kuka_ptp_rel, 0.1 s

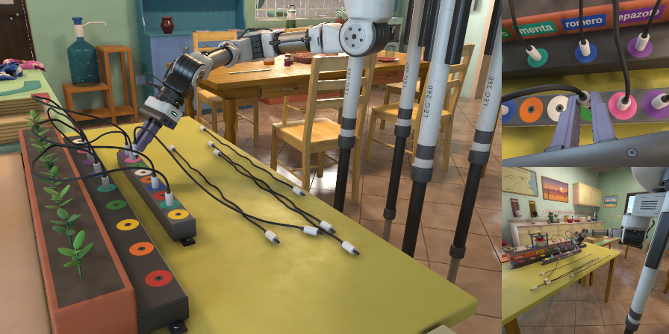R joints 71 82 -96 109 55 -52 39, 840 -106 93, 66 10 -74, 15 -99 0, 14. Torso joints 675. Base. Camera 1079 862 434, -46 -80 -38, -87 49 1

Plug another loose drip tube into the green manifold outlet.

GRIP(0.0)
